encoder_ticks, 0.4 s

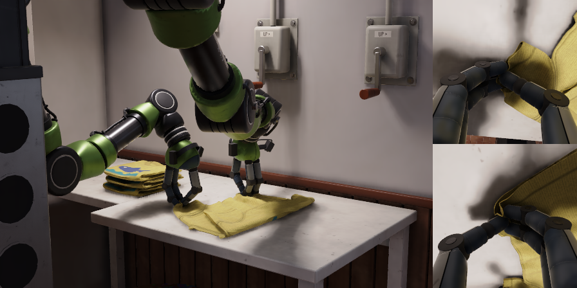R joints -24 47 41 33 -64 121, 691 107 14, 1 0 -100, -28 -96 -1, 0, tips 0 -4 139, 12 7 143, -12 5 142. L joints 2 11 100 41 -105 105, 525 169 14, 0 0 -100, 7 -100 0, 0, tips 0 2 139, 12 -6 143, -12 -8 144. Torso joints 551. Base. Camera -561 -830 431, 76 62 -18, 63 -77 -1
1778,2583,2518,2427,1323,3428,0,0,-4,139,12,7,143,-12,5,142,2073,2169,3190,2519,853,3243,0,0,2,139,12,-6,143,-12,-8,144,551,0,0,2048

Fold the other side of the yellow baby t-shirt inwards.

1781,2599,2487,2436,1344,3424,0,0,17,126,12,-13,133,-12,-13,133,2068,2170,3193,2521,853,3251,0,0,-18,126,12,14,133,-12,13,133,551,0,0,2048
